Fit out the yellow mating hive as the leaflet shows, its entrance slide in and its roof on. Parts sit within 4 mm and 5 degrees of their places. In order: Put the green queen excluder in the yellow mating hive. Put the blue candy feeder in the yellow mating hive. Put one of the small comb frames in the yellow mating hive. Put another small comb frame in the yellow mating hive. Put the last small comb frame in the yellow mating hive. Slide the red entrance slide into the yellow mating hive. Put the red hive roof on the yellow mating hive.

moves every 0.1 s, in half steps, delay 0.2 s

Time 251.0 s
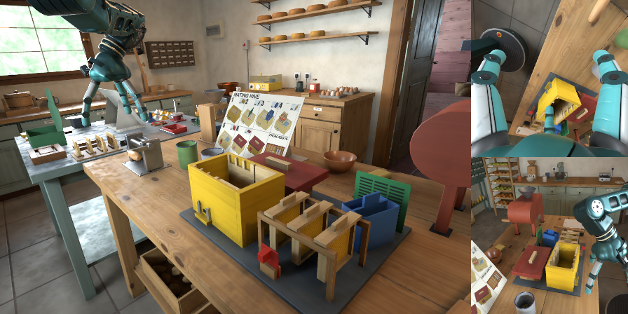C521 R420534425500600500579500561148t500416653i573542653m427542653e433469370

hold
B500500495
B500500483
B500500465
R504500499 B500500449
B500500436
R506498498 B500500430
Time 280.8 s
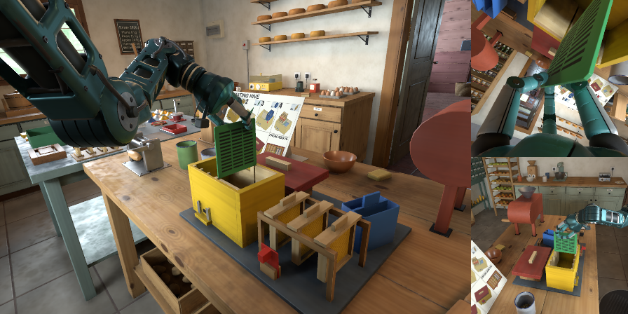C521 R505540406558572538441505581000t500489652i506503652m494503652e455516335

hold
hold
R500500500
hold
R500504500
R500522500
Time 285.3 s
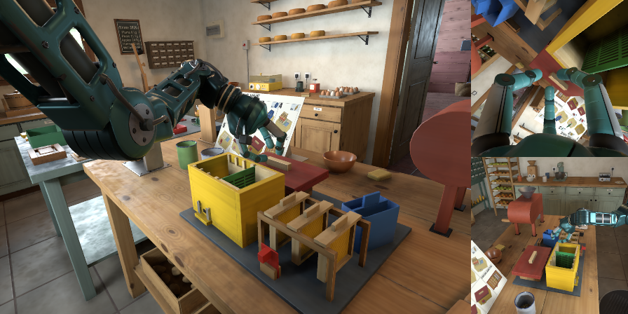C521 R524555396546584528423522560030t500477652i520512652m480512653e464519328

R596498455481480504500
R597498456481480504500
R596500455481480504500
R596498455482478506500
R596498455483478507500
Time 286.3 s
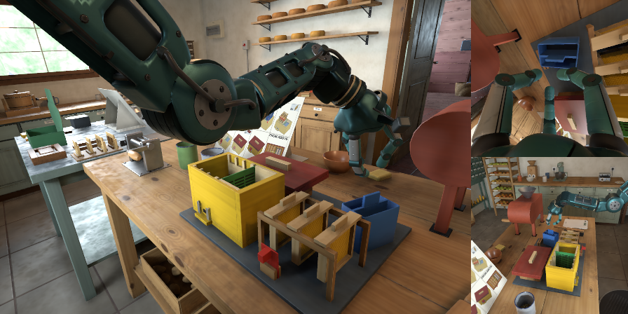C521 R571559374527595512405525519030t500477652i520512652m480512653e490511324

R502514499497496500500
hold
hold
R498516501
R496532501
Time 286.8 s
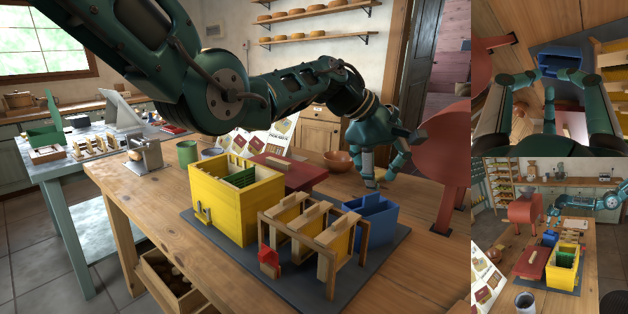C521 R572564373526596511404524514030t500477652i520512652m480512653e492510324

R496540501
R497536500
R500534500
R500530500
R500518500
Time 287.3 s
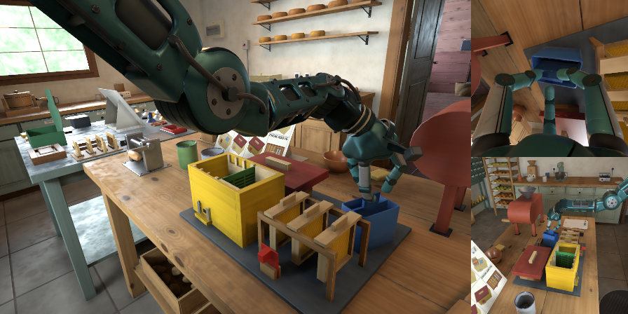C521 R571573373526596511404524514030t500477652i520512652m480512653e492509325

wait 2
Rt500502500i499499500m503498499
Rt500504500i497498500m505497499
Rt500504500m505497500
Rt500504500i497498500
Rt500504500i496498500m503498500
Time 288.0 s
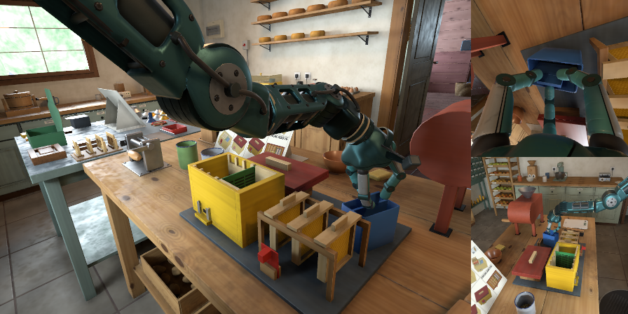C521 R571575373526596511404524514025t500479652i519511652m483510652e493509325

Rt500504500m504498500
Rt500504500i496498500m504498500
Rt500504500i496498500m504498500
Rt500504500i496498500m504497500
Rt500505500i496498500m501500500
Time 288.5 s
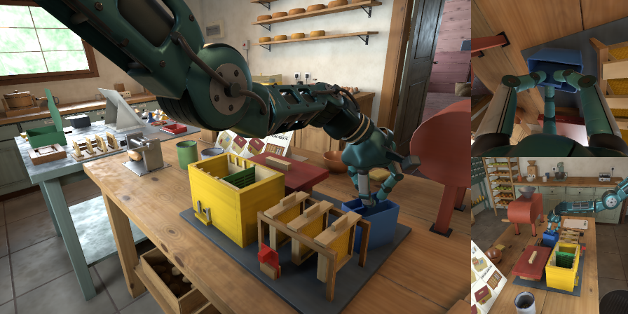C521 R571575373526596511404524514014t500485652i514508652m487507653e493509325

Rt500505500i496498500
Rt500506500i501500500
Rt500506499
Rt500503499i498499499m503499499
Rt500505497i492496497m508495496
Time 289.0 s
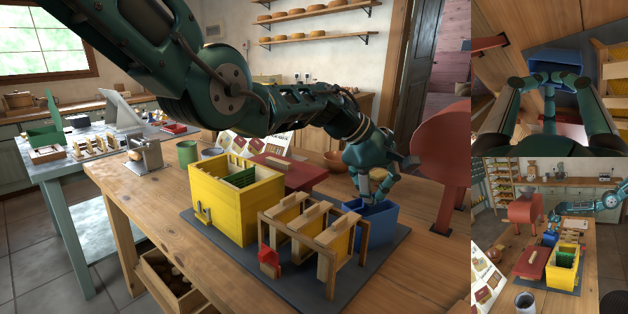C521 R571575373526596511404524514009t500490654i511507653m487507653e493509325

Rt500509495i487493494m513492493
Rt500512493i486492492m516491491
Rt500508496i492495496m511493494
Ri493496496
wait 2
R500472500
R500442500
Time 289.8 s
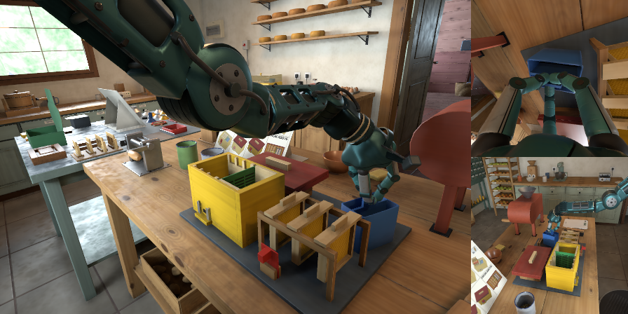C521 R571575373526596511404524514004t500492652i507504651m488507653e493509325

R501416502t500507496i492495495m512493493
R500404500t500508495i491495494m513492492
R499400498t500509494i489494493m515491491
R499402498t500510495
R500404500t500510495
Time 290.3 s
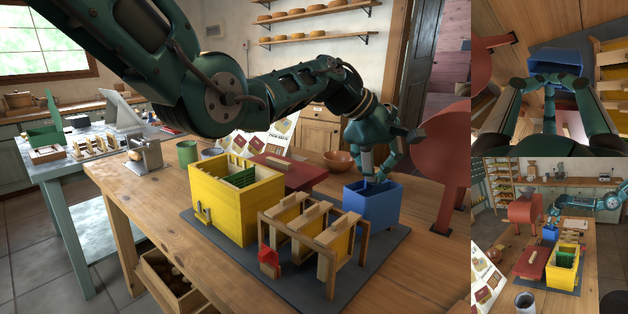C521 R571558373526596511404524514003t500492652i507504651m488507653e491510324

R497404502
R476410508
R451424511500498500500
R423452520500492500500
R402478525500488503500
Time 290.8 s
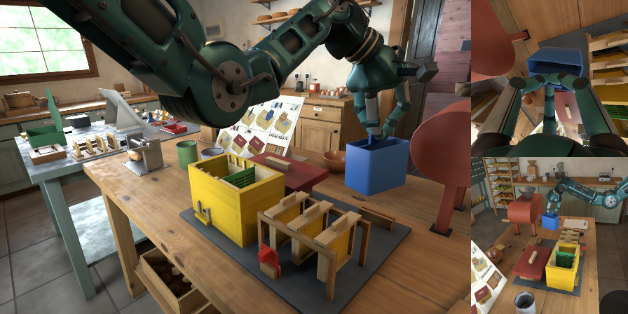C521 R568535374526596511404525514003t500493652i507504651m488507653e492508327

R391496528500488503500
R392498529501488502500
R392500529500486500500
R392498529500486500500
R391500528501488502500
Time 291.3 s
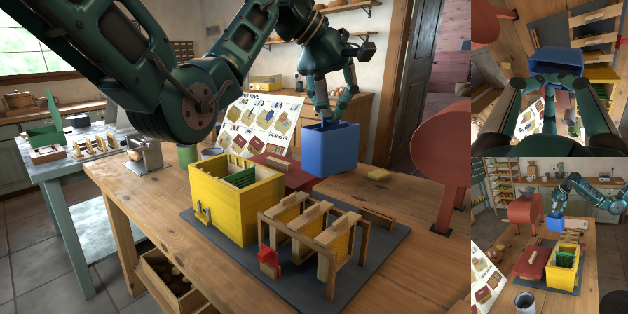C521 R543531381524596514403524504003t500493652i507504651m488507653e478515327

R390500529501488502500
R390500529501486502500
R396502527501486502500
R418518520500488500500
R446532515500490500500
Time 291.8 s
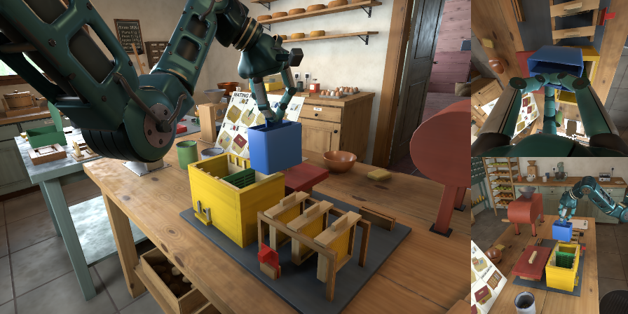C521 R515531388523596518403524493003t500493652i507504651m488507653e465519327

R475526506
R493508500501498502500
hold
hold
R500498500
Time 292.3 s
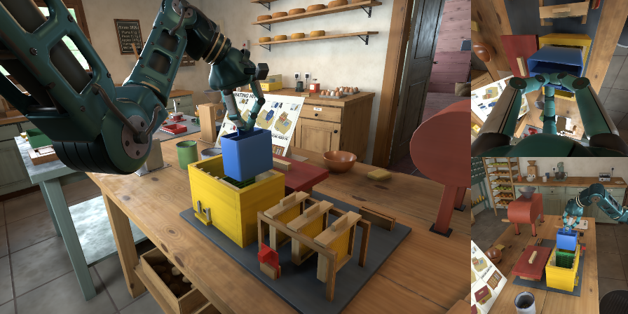C521 R506536391521596519404524487003t500493652i507504651m488507653e461521325

R502502499501498502500
R503506498501498504500
R503508498
R504508499501500504500
R502508499
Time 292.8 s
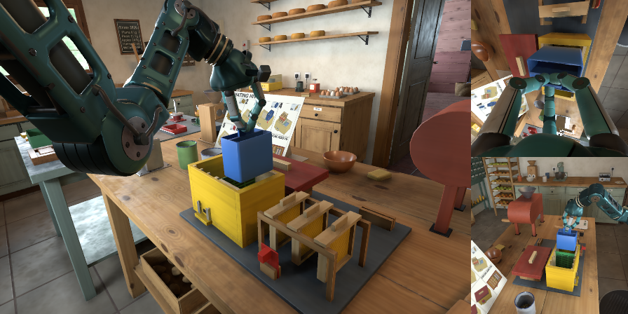C521 R506537391519596519403522487003t500493652i507504651m488507653e462522324

R502508499
R500508500
R500508500
R499508498
R500512497
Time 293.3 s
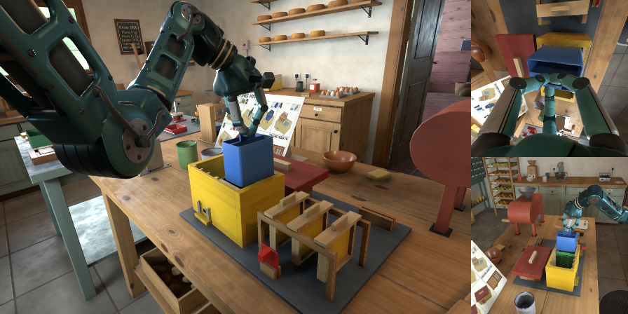C521 R507540391518596520403521487003t500493652i507504651m488507653e462522323

hold
R502498499500500500500
hold
R502498499
hold
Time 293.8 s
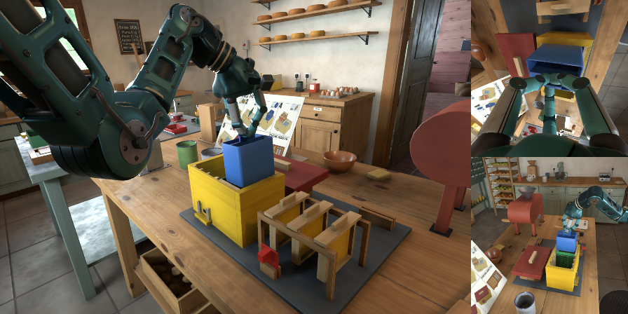C521 R506540391518596521403521487002t500493652i506504651m488507653e462522323

hold
hold
R501492494504498505500
R501486494507498510500
R502486496508498507500
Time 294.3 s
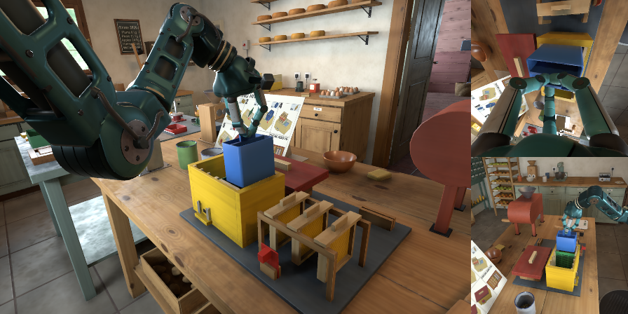C521 R506540391517596521403520486002t500493652i507504651m488507653e462522323

hold
R499496498
hold
hold
R498502501498502501500
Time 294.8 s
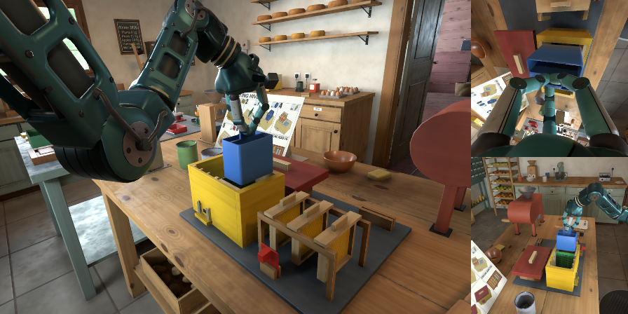C521 R506538391514596524403518486002t500493652i506504651m488507653e463522322

R498506501
R498508501498502501500
R497508500
R499508498
R499508498
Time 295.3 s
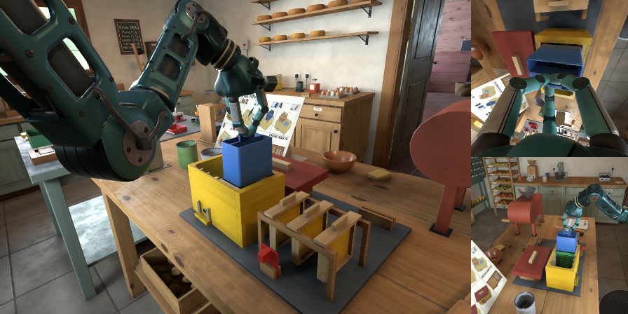C521 R506540391514596523402517487002t500493652i506504651m488507653e463522322

hold
hold
hold
R500522500
R500548500
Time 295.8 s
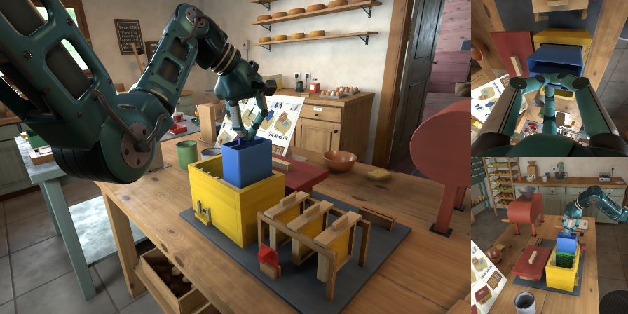C521 R506541391514596523402517487002t500493652i506504651m488507653e463523322

R500566497
R500566497502500499500
R499568498
R499568498
R500566500
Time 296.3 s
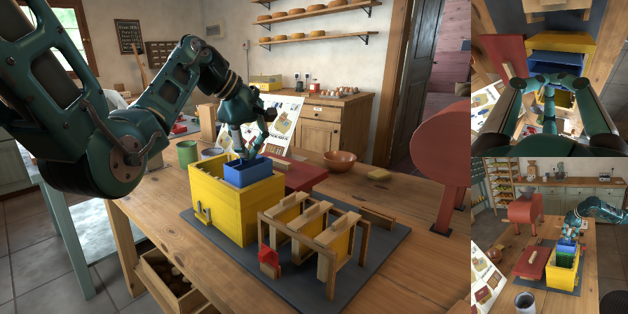C521 R506557391514596523402517487002t500493652i506504651m488507653e461525316

R500562500
R499548498
R499532498
R499514498
hold
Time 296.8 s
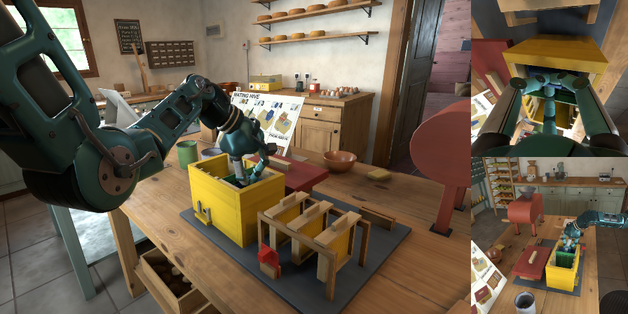C521 R506571391514596523402517487002t500493652i507504651m488507653e460527313

hold
R499502498t500505498i495497497m508495496
Rt500499500i499500500m501500500
Ri501500500m499500500
Rt500498500i502501500m499501500
R500502500t500498500i502501500m499501500
Rt500497500i503502500m498501500
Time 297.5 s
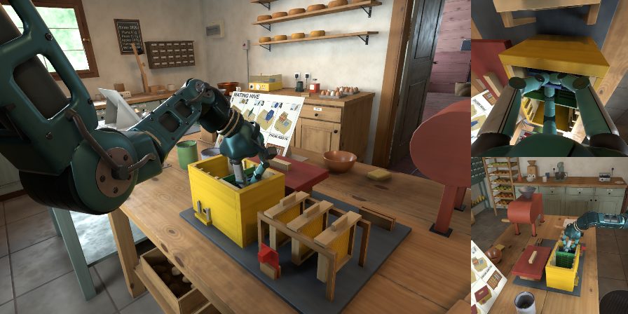C521 R506572391514596524402517487006t500491652i508504651m486508654e459527313

Rt500492500i507504501m496502499
Rm497502499
Rm500500499
Ri503502501m502499500
hold
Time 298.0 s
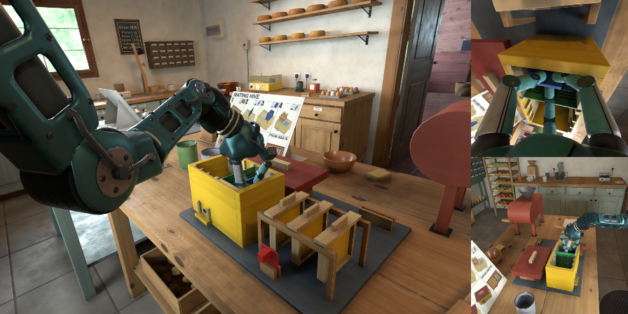C521 R506572391514596523402517487018t500483652i513508651m483510653e460527313

Ri502501502
Ri502501502
Ri502501501
Ri502501501
R502486499i502501500
R502462499498500501500
R504438499494498502500t500496501i505503500m497502500
R508428497488498507500i503502500
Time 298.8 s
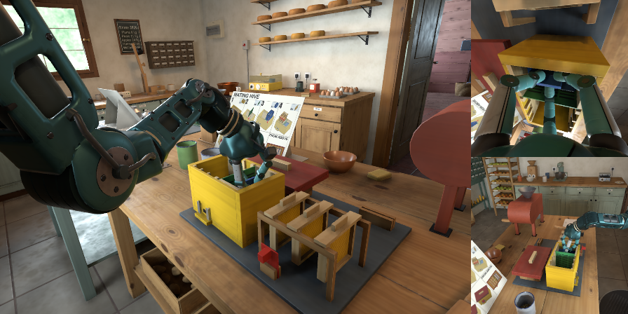C521 R506570391514596523402517487019t500483652i516509653m485509653e460527314

R524438482484498509500t500497500
R551462458483498510500
R573484434483496510500
R583494424483496510500
R572508432484498509500
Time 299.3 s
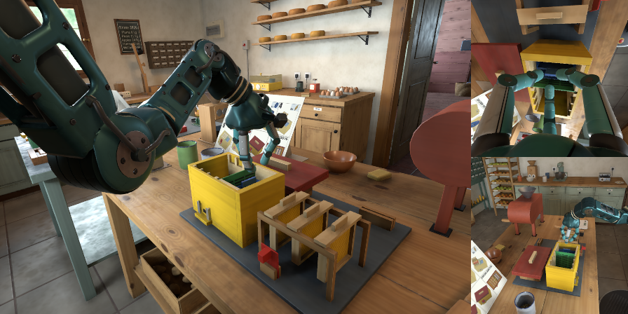C521 R513557385507599512402509484026t500479652i519511653m482510653e466524318

R552528452484498509500
R528532474489498505500
R510520490494500502500
hold
R499500498
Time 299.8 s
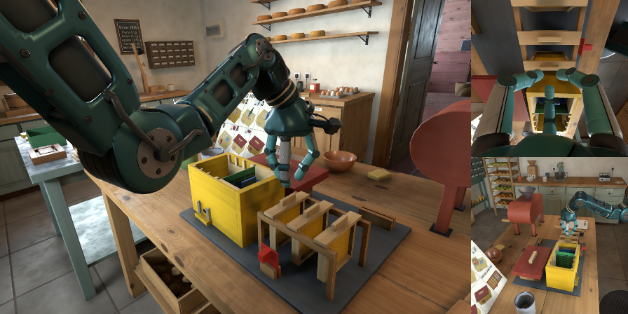C521 R527561371500600500402500481026t500479652i519511653m482510653e473523317

hold
hold
R500516500
R500534500
R500542500500498500500
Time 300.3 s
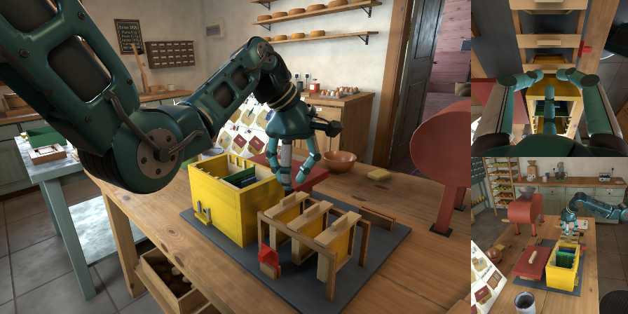C521 R527561371500600500402500482026t500479652i519511653m482510653e472523316

R500536500
R500532500i499500499
R500530500
R500520500
hold
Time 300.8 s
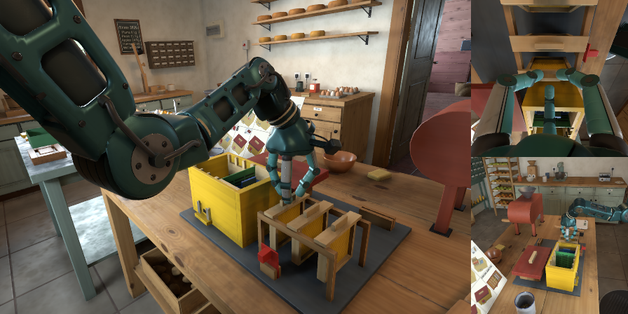C521 R527571371500600499402500481025t500479652i519511653m482510653e471524315

hold
Rt500502500i498499500m503498499
Rt500505500i496498500m505497499
Rm505497500
Rt500505500i496498500m504498500
Rt500505500i496498500m504498500
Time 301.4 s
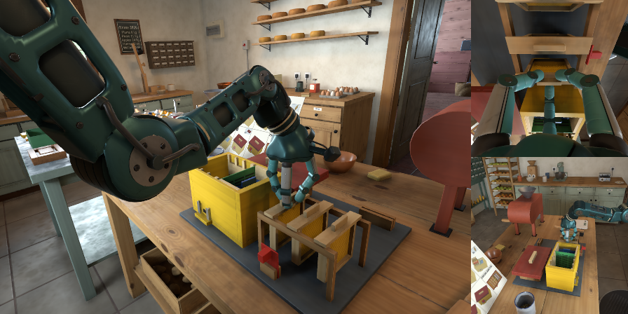C521 R527573371500600500402500481019t500482652i516509652m485509652e471524315

Rt500505500i496498500m502499500
Rt500505500i496498500m500500499
Rt500506499i496498500m500500499
Rt500506499i501500500
Rt500506500
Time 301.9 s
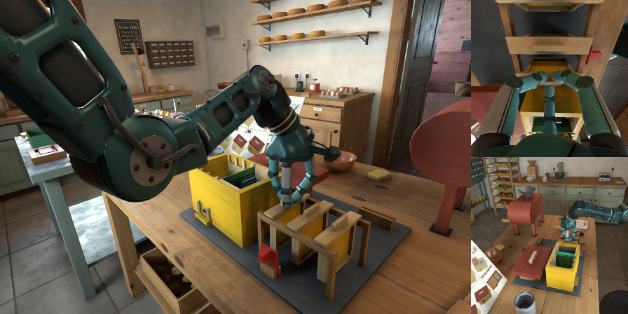C521 R527572371500600500402500481011t500488653i511507653m486508653e471524315

Rt500505500m501499500
Rt500502498i496497498m504497498
Rt500504496i491495496m509495495
Rt500507495i487493494m514492493
hold
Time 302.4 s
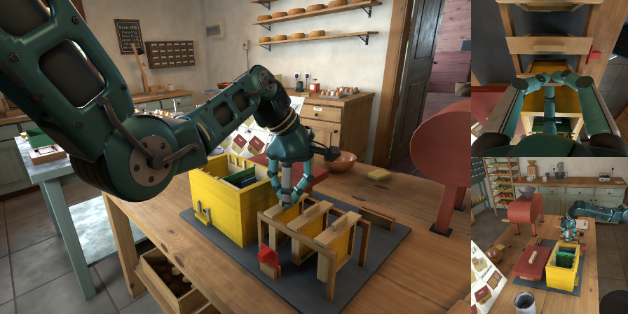C521 R527572371500600500402500481008t500492653i510506652m485509653e471524315

Ri493496496
Rm511493494
hold
hold
R500472500
R500442500
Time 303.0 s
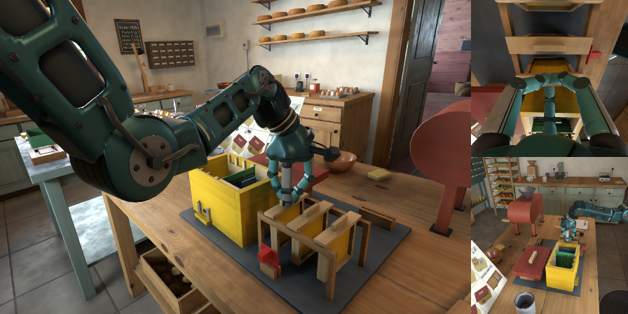C521 R527573371500600500402500481004t500493652i507504651m486508652e471524315

R501418502
R500412500
R500408500
R498408501m511492493
R491408512i493497496m511492493
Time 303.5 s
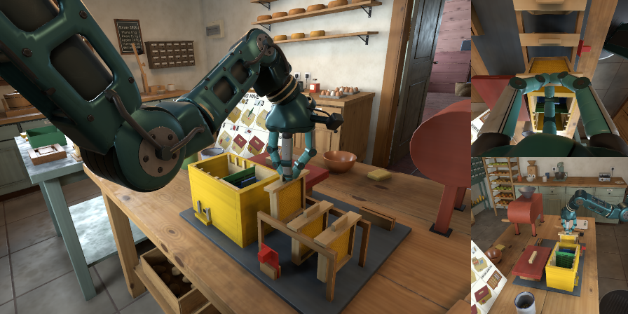C521 R526553371500600500402500481004t500493652i507504651m486508652e474522318

R481414524t499507496i493497496m511492493
R460432544t499507496i493497496m511492494
R443452561501502502500t499507496i493497496m511492494
R431476575t499506497i493497496m511492494
R428492580502502503500t499506497i493497496m511492494
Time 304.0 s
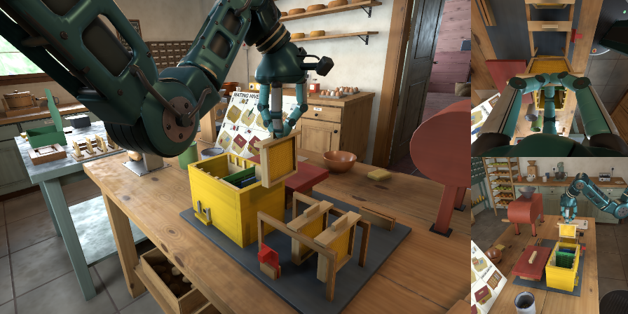C521 R519534379500600500402500481004t500493652i507504651m486508652e475515329

R426500582t499506497i493497496m511491494
R426500582502502503500t499506497i493497497m511491494
R425500580502502503500t499506497i493497497m511491494
R425500580502502503500t499506496i493497496m511491493
R425500580504502502500t499507496i493497496m511491493
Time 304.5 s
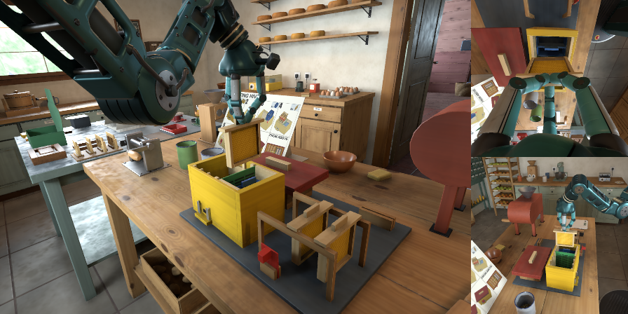C521 R500533400498600502401498483005t500493652i507504651m486508652e467508341

R428502578504502502500t499506496i493497496m511491493
R443518561t499506497i493498497m511491494
R464532539502500503500t499506497i493498497m511491494
R483528517t499506497i493498497m511491494
Rt499507497i493498496m511491493
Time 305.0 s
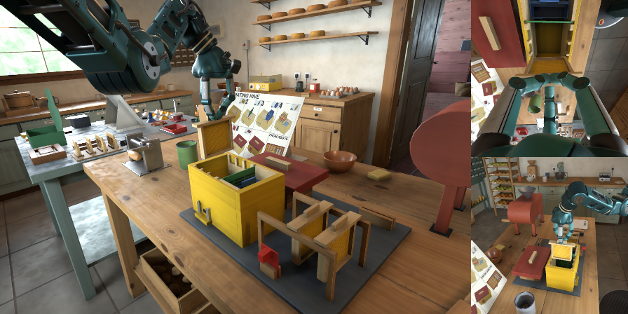C521 R485537417496600503401497484005t500493651i507504651m486508652e460500351

Rt499507497i493498496m511490493
Rt499506497i493498496m511490493
R500502500500502500500t499506497i494498497m511490494
R504512502499506498500t499506497i494498497m511490494
R507526502497508500500t499506497i494498497m511490494
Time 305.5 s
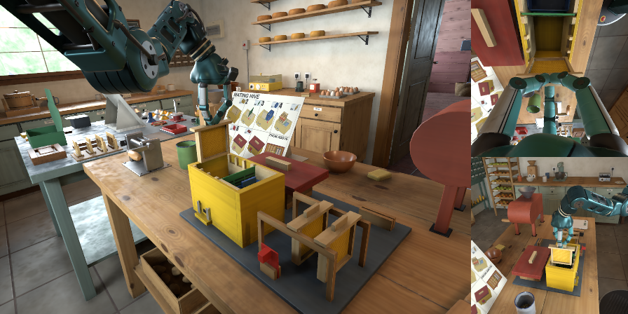C521 R484539418496600504401496484004t500493652i507504651m486508652e460500351

R504540502497506500500t499506497i494498497m511490493
R502550499t499506497i494498497m511490493
R499564498t499506497i494498497m511490493
R499572498t499506497i494498497m511490493
R499570498t499506497i494498497m511490493
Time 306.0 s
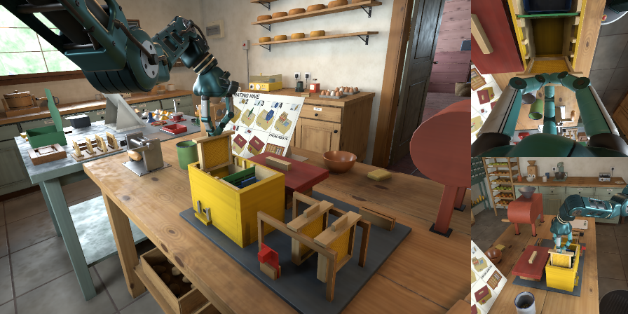C521 R485550418496600502401496488005t500493652i507504651m486508653e460500350

R500560500t499506497i494498497m511490493
R500538500t499506497i494498497m511490493
Rt499506497i494499497m511490493
Rt499506497i494499497m511490493
Rt499506496i494499497m511489492
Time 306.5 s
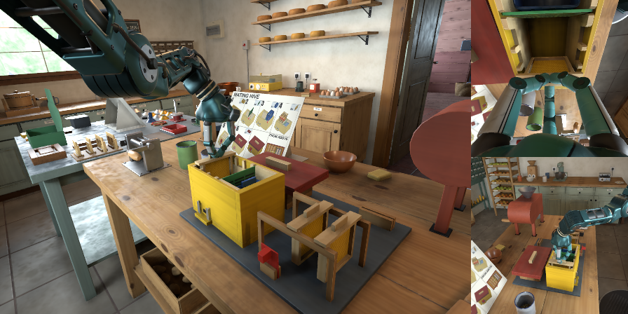C521 R485562418496600502401496488005t500493652i507504651m486508653e460501350

Rt499506496i494499497m511489492
Rt499506497i494499497m510489493
R500502500t499506497i494499497m510489493
R500506500t499506497i494499497m510489493
R500508500t499506497i494499497m510489493
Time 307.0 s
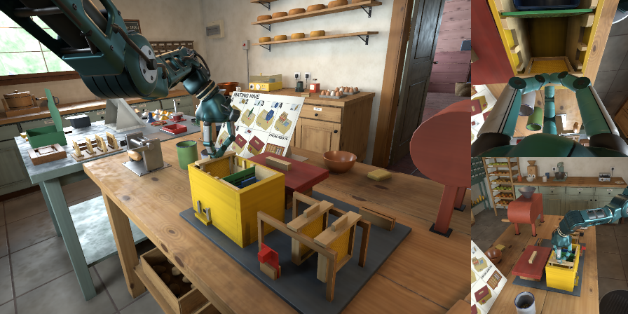C521 R485562418496600503401497488005t500493652i507504651m486508652e460502350

R500510500t499506497i494499498m510489493
R500510500t499506497i494499498m510489493
R500510500t499506497i494499498m510489493
R500510500t499506497i494499497m510489493
R500510500t499506497i494499497m510489493
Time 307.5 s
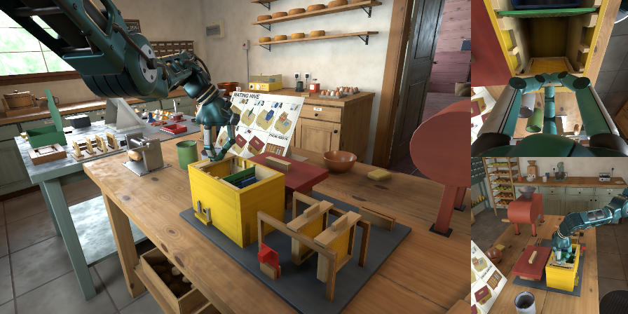C521 R485565418496600502401497488005t500493652i507504651m486508652e460501350

R500512500t499506497i494499497m510489493
R500512500t499506497i494499497m510489493
R500510500t499506497i494499497m510489493
R500510500t499506497i494499497m510489493
R500508500t499506497i494499497m510489493
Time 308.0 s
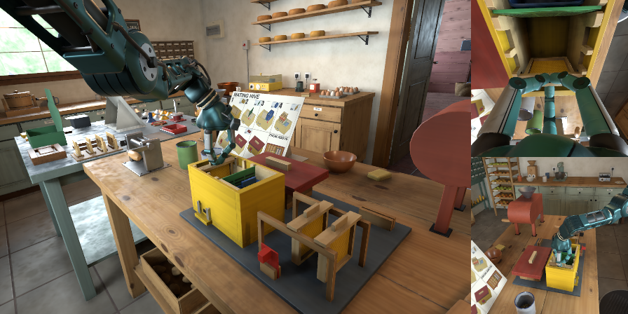C521 R485568418496600502401496488005t500493652i507504651m486508652e460501350

Rt499506497i494499497m510489493
Rt499506497i494499497m510489493
Rt499506497i494499497m510489493
Rt499506497i494499497m510489493
R500500500500500500500t499506497i494499497m510489493
Rt499506497i494499497m510489493
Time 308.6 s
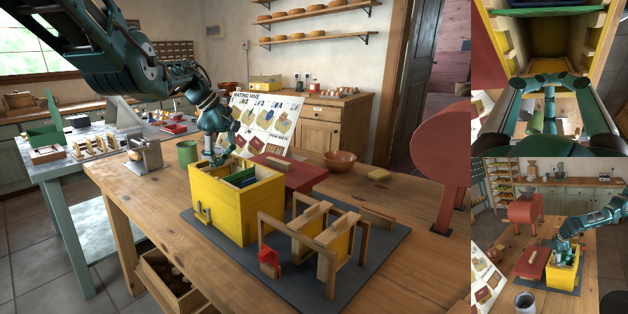C521 R485568418496600503401497488004t500493652i508504651m486508652e460501350

Rt499506497i494499497m510489493
Rt499506497i494499497m510489493
Rt499506497i494499497m510489493
Rt499506497i494499497m510489493
Rt499506497i494499497m510489493
Rt499506497i493499497m510489493
Rt499504498i495500498m507492496
Rt500501500i499500500m502498499
Rt500499500i501500500m499500500
Rt500499500i501501500m499501500
Rt500498500i502501500m498501500
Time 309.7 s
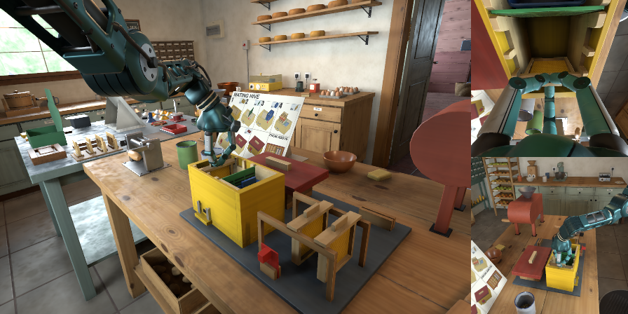C521 R485568418496600503401497488006t500492652i508505651m486508652e460501350

Rt500497500i503501500m498501500
Rt500495500i504502500m496502500
Ri504502500m495503500
Ri503502500
Rm494504501
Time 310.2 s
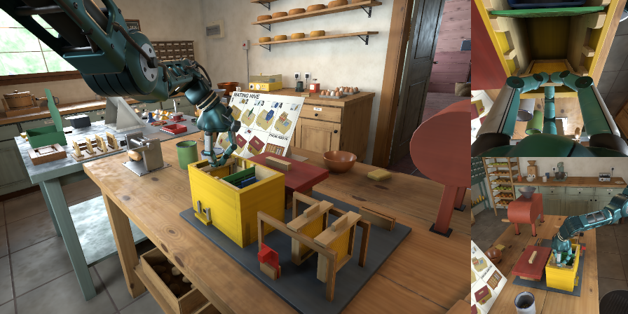C521 R485568418496600503401496488012t500488652i511507651m485509651e460501350

Rt500501500i499500500
Rm493504503
hold
Rm493504503
Rm493504503
